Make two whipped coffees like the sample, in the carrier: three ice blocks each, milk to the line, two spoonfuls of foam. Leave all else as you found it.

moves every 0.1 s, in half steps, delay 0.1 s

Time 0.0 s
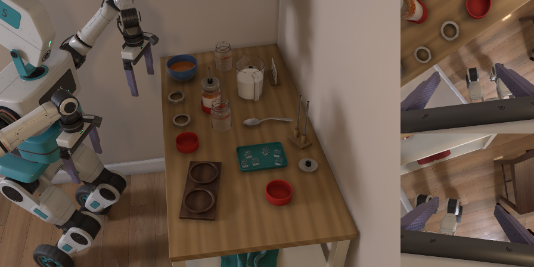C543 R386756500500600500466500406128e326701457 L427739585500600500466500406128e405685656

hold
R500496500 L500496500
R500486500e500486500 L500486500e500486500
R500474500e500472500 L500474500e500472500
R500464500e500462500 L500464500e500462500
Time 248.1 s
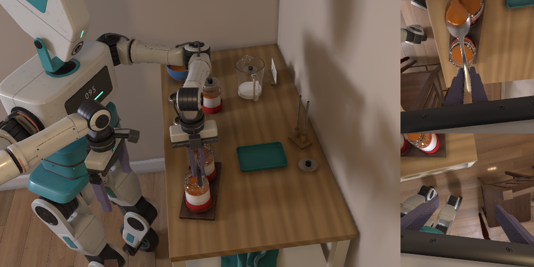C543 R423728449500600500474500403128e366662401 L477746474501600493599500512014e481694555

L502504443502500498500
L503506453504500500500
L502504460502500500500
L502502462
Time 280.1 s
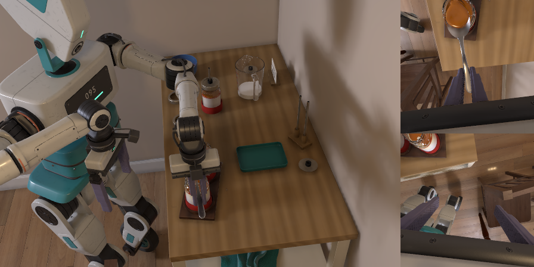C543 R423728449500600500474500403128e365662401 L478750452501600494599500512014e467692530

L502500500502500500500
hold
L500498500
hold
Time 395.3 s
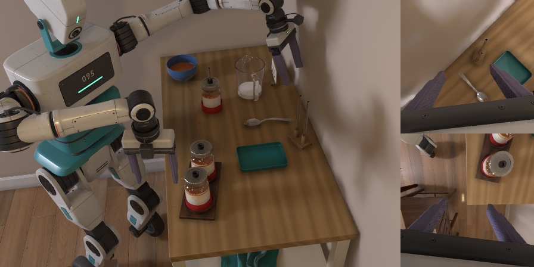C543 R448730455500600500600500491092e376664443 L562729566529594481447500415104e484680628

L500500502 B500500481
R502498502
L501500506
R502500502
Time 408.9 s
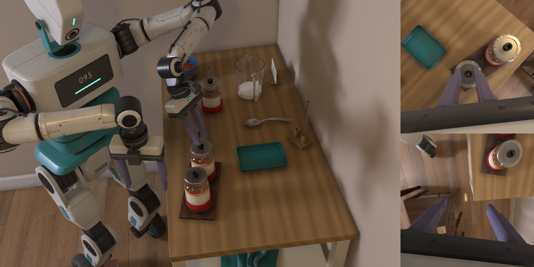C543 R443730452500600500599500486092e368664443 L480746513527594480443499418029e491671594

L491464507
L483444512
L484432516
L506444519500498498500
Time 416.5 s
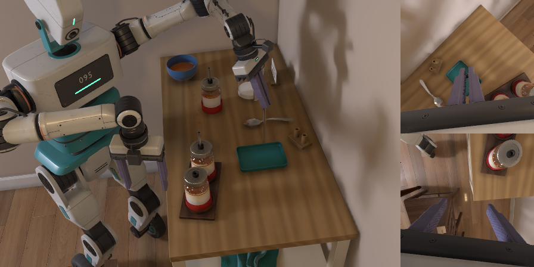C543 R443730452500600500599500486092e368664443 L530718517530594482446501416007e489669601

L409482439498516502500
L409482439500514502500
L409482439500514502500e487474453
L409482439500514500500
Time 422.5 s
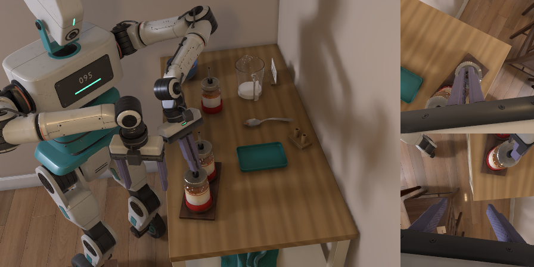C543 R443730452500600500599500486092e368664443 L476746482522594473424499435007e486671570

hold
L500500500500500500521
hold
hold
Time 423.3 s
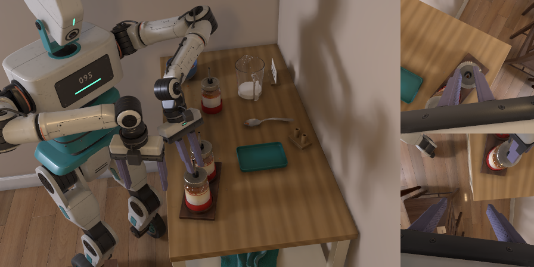C543 R443730452500600500599500486092e368664443 L476746482522594473424499435028e486671570

hold
hold
L496482504500500500540
L491464511500500500540
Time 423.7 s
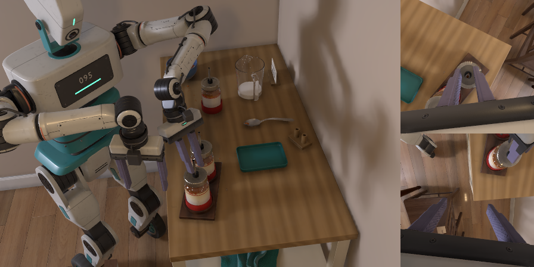C543 R443730452500600500599500486092e368664443 L475746482522594473424499435028e486671570

L488442517500500500540
L487430526502500500540
L504444538504500502540e499472534
L525468548504500504540e507486548
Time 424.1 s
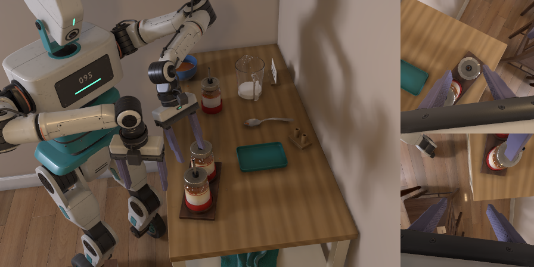C543 R443730452500600500599500486092e368664443 L473733486522594473424499435082e485666573

L540486556507500505536
L546496560509500505500
L553498567509500505500
L562498578509500507500
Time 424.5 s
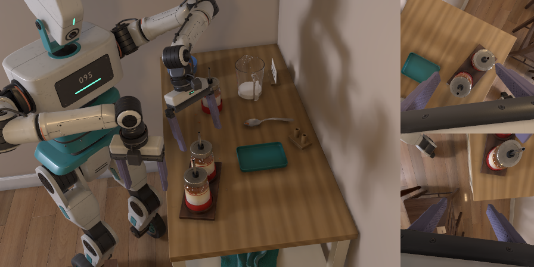C543 R443730452500600500599500486092e368664443 L482730499518596478424500435128e488665585

L567498582509500509500e507516572
L567498582511498507500e503512564
L565498582511498507500e500514558
L565498582511500507500
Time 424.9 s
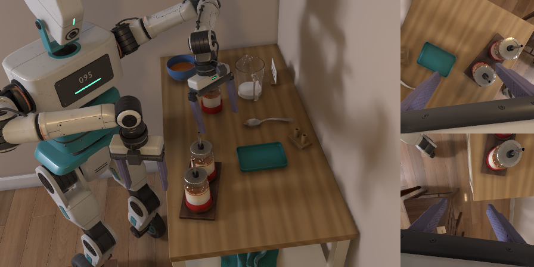C543 R443730452500600500599500486092e368664443 L497729517512598485424499435128e490669601

L567498582511500507500
L565498582511500507500
L565498582511500507500
L567498582511500507500e495508529
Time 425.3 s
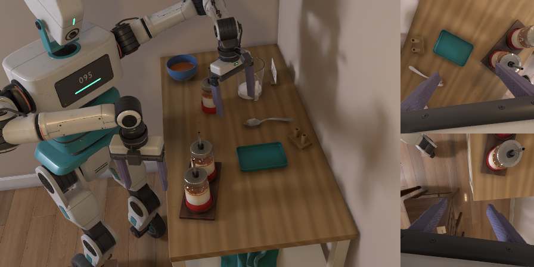C543 R443730452500600500599500486092e368664443 L511729535506599492424499435128e489674612

L564498580511498507500e494504523
L560498576509498505500e496504519
L548498559506500503500
L532498537504500502500
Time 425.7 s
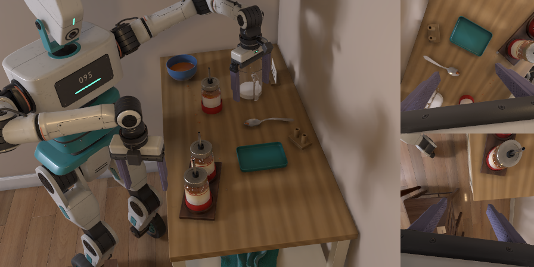C543 R443730452500600500599500486092e368664443 L525728553501600498424499435128e488675617

L514498517504500502500
hold
L500500500
hold
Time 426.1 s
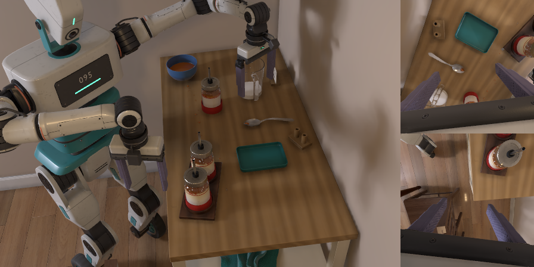C543 R443730452500600500599500486092e368664443 L528728556499600500424500435128e488676618

hold
hold
hold
hold
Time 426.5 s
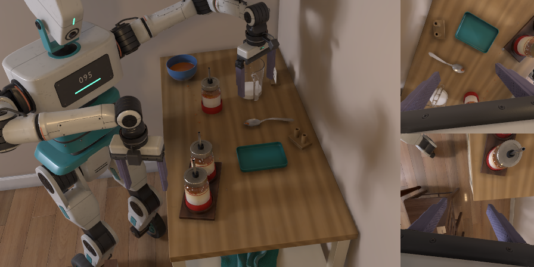C543 R443730452500600500599500486092e368664443 L528728556500600500424500435128e488676618

hold
hold
hold
hold
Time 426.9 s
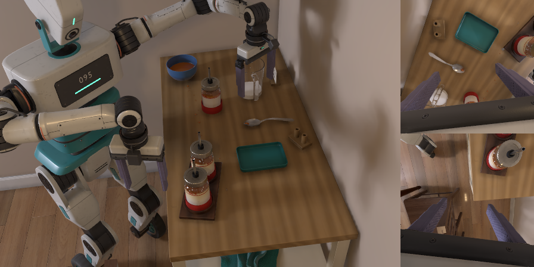C543 R443730452500600500599500486092e368664443 L528728556500600500424500435128e488676618

hold
hold
hold
hold
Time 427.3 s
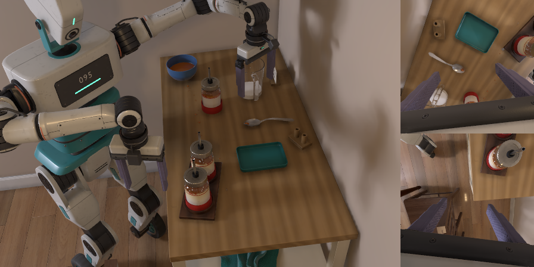C543 R443730452500600500599500486092e368664443 L528728556500600500424500435128e488676618

hold
hold
hold
hold
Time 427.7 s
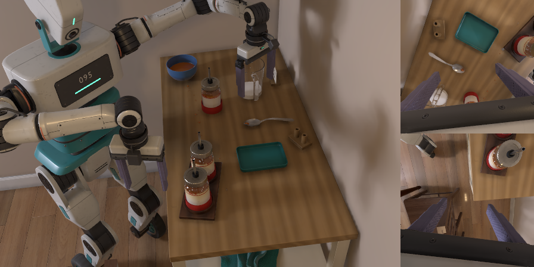C543 R443730452500600500599500486092e368664443 L528728556500600500424500435128e488676618

hold
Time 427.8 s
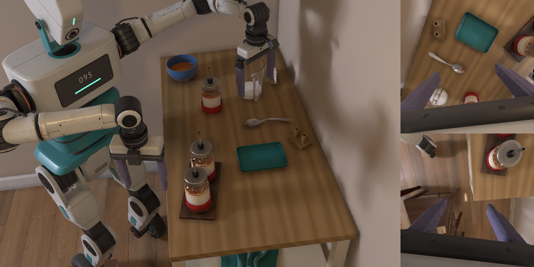C543 R443730452500600500599500486092e368664443 L528728556500600500424500435128e488676618

hold
hold
hold
hold
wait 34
done
